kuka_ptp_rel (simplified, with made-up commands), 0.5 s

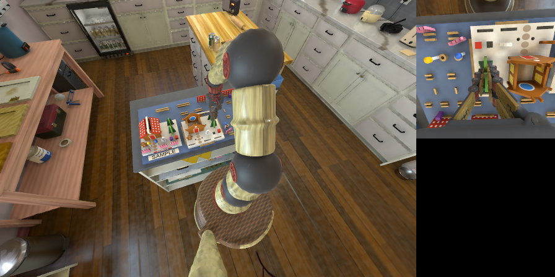R joints 29 1 34 100 -1 46 -8, 450 -233 130, -4 1 -100, 35 94 0, 6. Torso joints 221. Base. Camera 28 148 836, 39 -31 -87, -62 -79 0

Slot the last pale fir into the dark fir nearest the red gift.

PTP_REL {A1 0.29, A2 -0.38, A3 1.08, A4 0.94, A5 0.70, A6 -3.00, A7 -0.76}
GRIP(0.0)
